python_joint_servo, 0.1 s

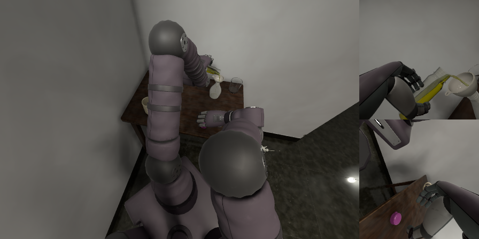R joints -84 64 -53 119 -81 -72 -6, 390 279 803, 31 45 -84, -82 57 0, 60, tips 15 4 139, 21 79 141, 4 80 140, -12 80 136, -27 83 121. L joints 20 23 -11 115 -10 -48 -14, 638 554 870, 63 31 -71, -70 -17 -69, 37, tips 16 -13 140, 21 -65 141, 4 -64 141, -12 -62 136, -28 -59 121. Torso joints 398. Camera 17 58 1431, 35 44 -83, 78 -62 0
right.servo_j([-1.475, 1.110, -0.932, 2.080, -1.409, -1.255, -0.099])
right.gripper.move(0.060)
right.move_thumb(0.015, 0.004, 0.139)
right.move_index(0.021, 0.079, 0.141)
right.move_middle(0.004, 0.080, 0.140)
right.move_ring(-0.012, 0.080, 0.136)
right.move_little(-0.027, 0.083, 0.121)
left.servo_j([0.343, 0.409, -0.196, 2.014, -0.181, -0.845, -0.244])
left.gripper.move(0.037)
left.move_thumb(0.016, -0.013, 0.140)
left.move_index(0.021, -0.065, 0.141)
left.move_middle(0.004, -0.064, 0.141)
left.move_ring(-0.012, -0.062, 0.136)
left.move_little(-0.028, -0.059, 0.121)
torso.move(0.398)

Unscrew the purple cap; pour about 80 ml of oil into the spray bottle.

right.servo_j([-1.484, 1.095, -0.932, 2.109, -1.390, -1.253, -0.134])
right.gripper.move(0.061)
right.move_index(0.021, 0.080, 0.140)
left.servo_j([0.340, 0.411, -0.199, 2.017, -0.178, -0.858, -0.260])
left.gripper.move(0.022)
left.move_thumb(0.017, -0.050, 0.131)
left.move_index(0.020, -0.044, 0.134)
left.move_middle(0.004, -0.052, 0.136)
left.move_ring(-0.012, -0.057, 0.135)
